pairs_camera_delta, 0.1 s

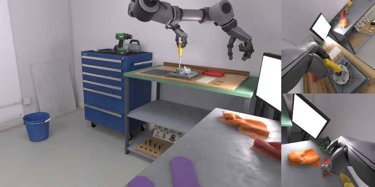R 439 -164 1003, -2 96 28, 100 2 -2, 41, tips 15 19 124, 23 75 126, 5 75 125, -11 40 66, -27 38 59. L 320 -378 1776, 2 94 34, -69 -23 68, 20, tips 15 -28 124, 22 -63 125, 5 -62 125, -12 -43 56, -28 -40 50. Base. Camera 1243, 1 -96 -29

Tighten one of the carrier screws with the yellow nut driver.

R: position x=+0 y=+0 z=-1 rotation rx=+0.1 ry=+0.1 rz=+0.1 grip=+1 thumb thumb_x=+0 thumb_y=+0 thumb_z=+0 index index_x=+0 index_y=+0 index_z=+0 middle middle_x=+0 middle_y=+1 middle_z=+0 ring ring_x=+0 ring_y=+0 ring_z=+0 little little_x=+0 little_y=+0 little_z=+0 | L: position x=-2 y=+3 z=+0 rotation rx=-1.1 ry=+29.3 rz=+9.0 grip=-15 thumb thumb_x=+5 thumb_y=-37 thumb_z=-16 index index_x=-2 index_y=+22 index_z=-9 middle middle_x=+0 middle_y=+15 middle_z=-7 ring ring_x=+0 ring_y=+0 ring_z=+0 little little_x=+0 little_y=+0 little_z=+0 | base forward=+0 left=+0 turn_left=+0.0
